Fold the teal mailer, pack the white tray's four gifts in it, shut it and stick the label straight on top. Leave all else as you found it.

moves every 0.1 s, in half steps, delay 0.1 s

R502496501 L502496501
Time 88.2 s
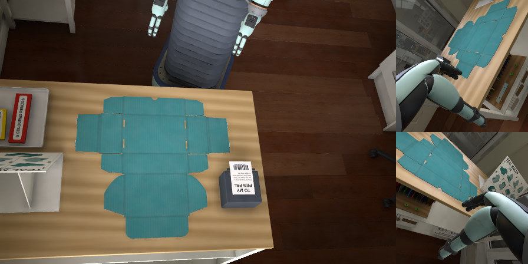C563 R520764475500600500469500405081t513490603i518589604m503590605e521756561 L591757460500600500531500595080t513510603i518411604m503410605e629756533

B502498502
B506492506
B511484511
B516476516
B522468522
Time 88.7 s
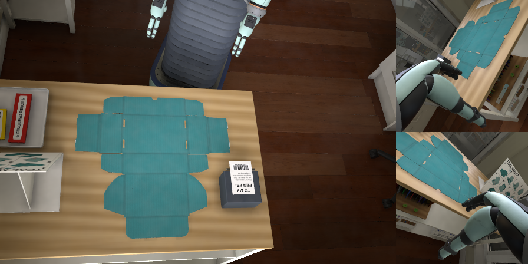C563 R518763472499600500472500404081t513490603i518589604m503590605e517756558 L590757459499600500528500596080t513510603i518411604m503410605e625756532

R490502500 B527462527
L494500498 B531457530
B534453533
B537450536
B539447537
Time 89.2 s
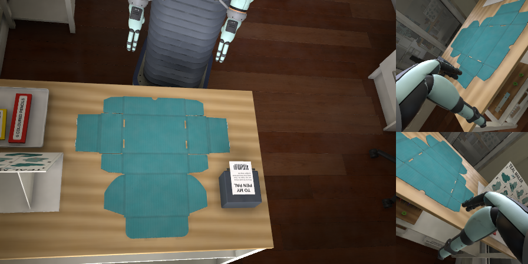C563 R500764455500600500483500402081t513490603i518589604m503590605e492756542 L573757450500600500517500598080t513510603i518411604m503410605e603756528

B539446538
B539447538
B538448537
B536451535
B533455532
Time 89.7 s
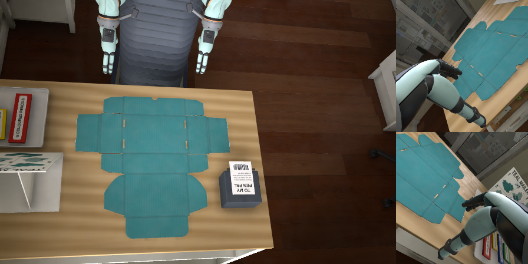C563 R482764430500600500497500400081t513490603i518589604m503590605e462756516 L555757436500600500503500600080t513510603i518411604m503410605e573756518

B529460528
B524466524
B519473519
B514480514
B509487508
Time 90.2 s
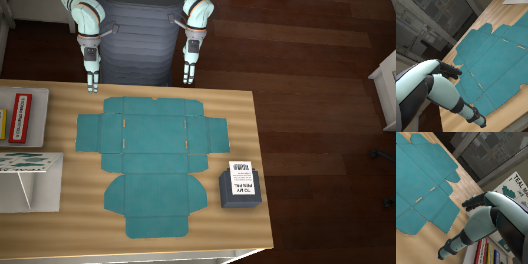C563 R472764413500600500507500400081t513490603i518589604m503590605e443756495 L544757426500600500494500600080t513510603i518411604m503410605e554756509

hold
hold
hold
hold
hold
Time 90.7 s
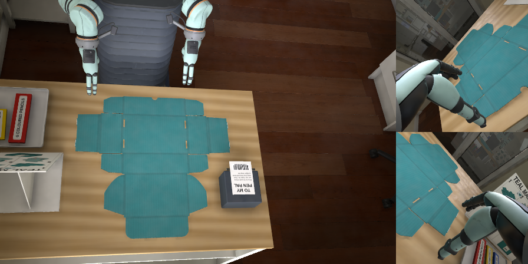C563 R472764412500600500508500400081t513490603i518589604m503590605e440756492 L544757426500600500493500600080t513510603i518411604m503410605e551756507

R498498493500498500500 L498496493500502500500
R503486474496486499500e466490462 L500488469496514499500e539500465
R509474451493474499500e436478429 L503482443493528499500e579494435
R514470439493468499500e444470423 L506478430492534501500e596484424
R514468436491466498500 L507478425492534501500e602472423
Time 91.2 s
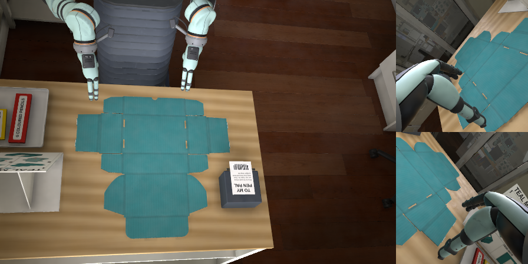C563 R473761404500600497521497402081t513490603i518589604m503590605e433754483 L544755416501600497507503600080t513510603i518411604m503410605e559756499

R512468438491466498500 L507478428492534501500e592464428
R510468441491466498500 L505476431492534501500e566462435
R510468441490466497500 L505474431490534502500
R510468438490466497500 L506474430490534502500
R510468438491468498500 L504476429492534501500
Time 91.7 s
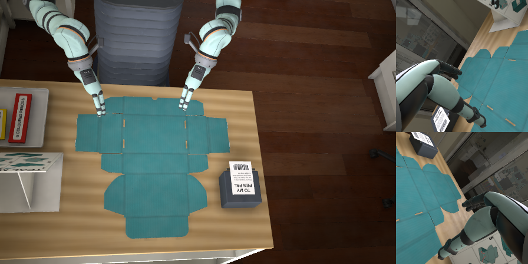C563 R477753386503599490551490415081t513490603i518589604m503590605e426744466 L545749395498599490538510592080t513510603i518411604m503410605e580746480

R510468438491468498500 L504476429492534501500
R511468439491466498500 L504476429490532502500
R511468439491466498500 L506476427489532501500
R511468439491466498500 L506476430490534500500
R511468439491466498500 L506476430490534500500
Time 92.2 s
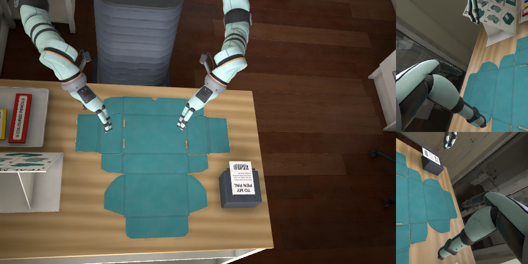C563 R480746368508599485575484436081t513490603i518589604m503590605e426732450 L547744375494599484565516574080t513510603i518411604m503410605e583734464

R511468439490468497500 L506478427490534500500
R510470444491470498500 L503478433492532501500
R507480467494482501500 L502484463494518501500
L500492490496506499500
R501494506498500499500 L499494504
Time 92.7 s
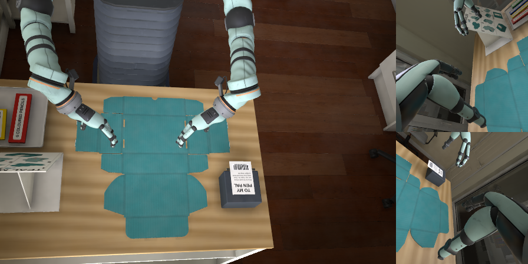C563 R483740354514597482588480457081t513490603i518589604m503590605e433717438 L548740358489598481581520555080t513510603i518411604m503410605e579717449

R499494507498500499500
hold
hold
R500498500
L499496502
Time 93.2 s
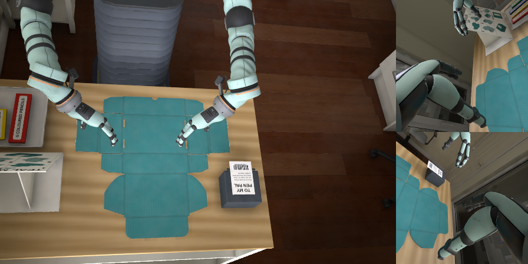C563 R483740354514597482588479457081t513490603i518589604m503590605e433717438 L548740359489597480581520554080t513510603i518411604m503410605e579717449

L499494504
hold
hold
hold
hold
R499502502 L499500502
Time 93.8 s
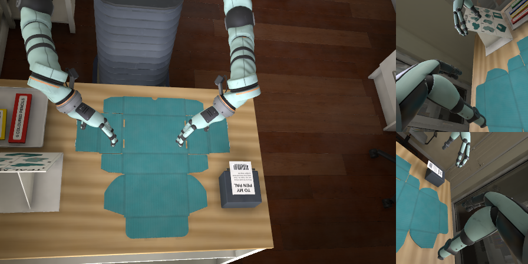C563 R483740354514597482588479457081t513490603i518589604m503590605e433717438 L548739359489597480581520554080t513510603i518411604m503410605e579718449

R500512503e505512497 L500512503e497512495
R500526503e499530494 L500526503e502530494
R500540503e494542492 L499540502502500501500e508542494
R500548500e494546492 L500546500e509546495
R500548500500500500500e495546493 L502548501e511548496
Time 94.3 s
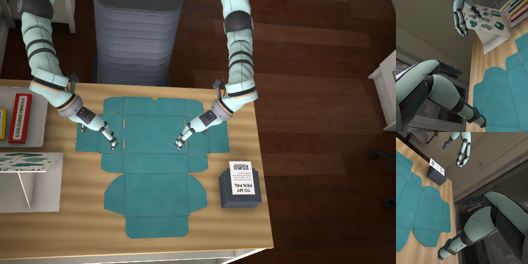C563 R483746354514597482588479457081t513490603i518589604m503590605e432723437 L547746359489597480581520554080t513510603i518411604m503410605e580724448

R500540503e494544492 L500542503e509546495
R499536504e492544491 L499536504e509544495
R499534504500500500500e492542491 L500534503e511544493
R499534504e492544491 L500534503e509544492
R499534502e492542491 L499534502e512542492
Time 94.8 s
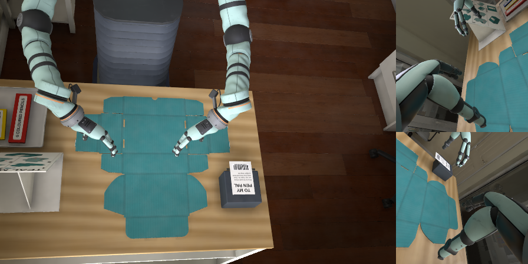C563 R483759354514597482588480457081t513490603i518589604m503590605e429737436 L548759359489597481581520555080t513510603i518411604m503410605e584737448

R499536502e490542490 L500534503e512542492
R500534503e489542488 L500532503e512542492
R500530503e487540487 L500532503e515542491
R500528503e485540487 L500530503e518540491
R500522503e483536486 L500522503e522536489
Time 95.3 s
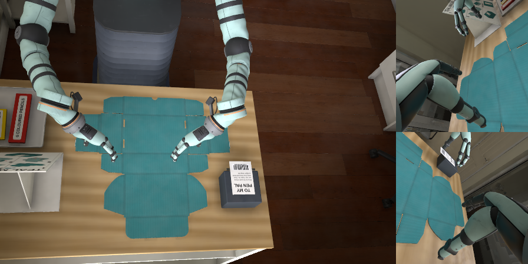C563 R483770354514597482588480457081t513490603i518589604m503590605e425749434 L548770359489597481581520555080t513510603i518411604m503410605e588750447

Re485520487 Le520520491
R497496503 L499494504
R499492504498500499500 L499492504
hold
hold
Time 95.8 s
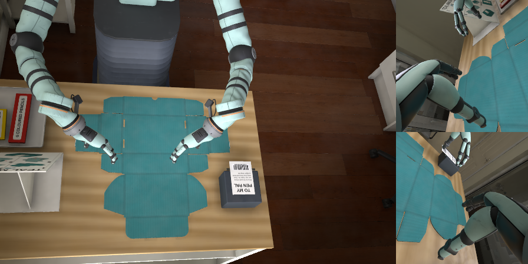C563 R483773354514597482588479457081t513490603i518589604m503590605e421754432 L548772359489597480581520554080t513510603i518411604m503410605e593755445

hold
hold
Li499500500m500510501
L500498503498500499500i497500500m500537490
Li496500500m501549469
